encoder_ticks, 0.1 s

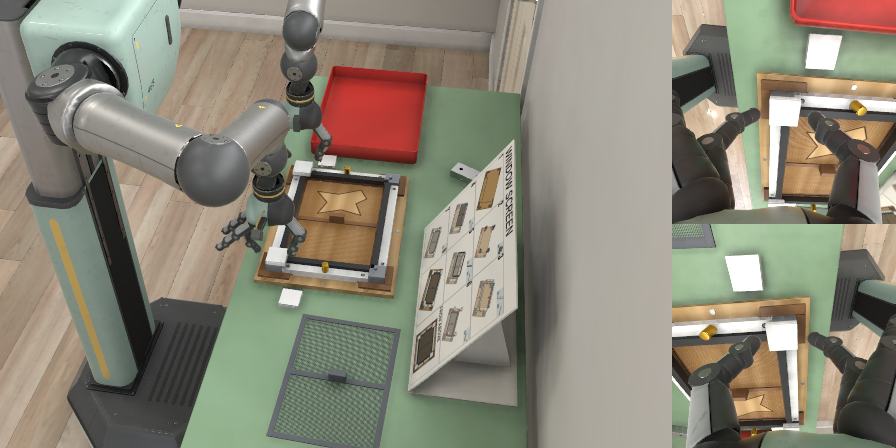R joints 102 35 -117 131 -69 -6 2, 373 -152 916, 0 0 -100, -100 -1 0, 52, tips 0 -35 145, 23 103 129, 0 34 146, -23 103 129. L joints 103 34 -118 131 -68 -5 4, 373 148 917, 0 0 -100, 100 0 0, 52, tips 0 36 145, 23 -102 129, 0 -34 146, -23 -102 129. Torso joints 769. Base. Camera 670 -1199 2025, -12 71 -69, 99 16 0
3208,2450,719,3541,1267,1984,2073,52,0,-35,145,23,103,129,0,34,146,-23,103,129,3218,2433,710,3539,1275,1990,2091,52,0,36,145,23,-102,129,0,-34,146,-23,-102,129,769,0,0,2048

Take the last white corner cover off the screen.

3186,2446,709,3524,1277,1963,2058,52,0,-34,145,23,102,130,0,33,146,-23,102,130,3207,2432,705,3531,1280,1979,2084,52,0,36,145,23,-102,129,0,-34,146,-23,-102,129,769,0,0,2048
